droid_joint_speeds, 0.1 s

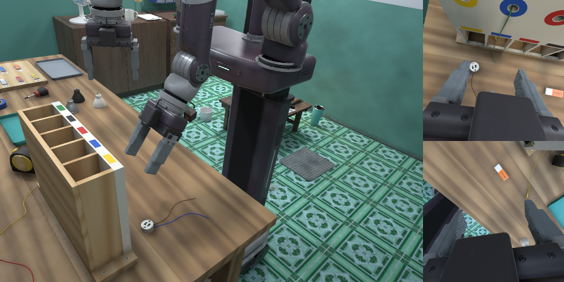R joints -23 37 -9 108 0 44 -36, 442 -25 283, 0 1 -100, 85 -52 0, 94. L joints -1 41 9 125 2 -31 0, 493 182 169, 57 0 -82, 0 -100 0, 72. Torso joints 781. Base. Camera 754 645 564, -60 -59 -54, -74 67 9

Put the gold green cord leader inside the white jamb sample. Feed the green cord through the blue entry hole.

[0.00, 0.00, 0.00, 0.00, 0.00, 0.00, 0.00, 0.00, 0.04, -0.25, -0.36, -0.12, 0.35, 1.63, -0.41, 0.10, 0.000, 0.000, 0.000, 0.00]
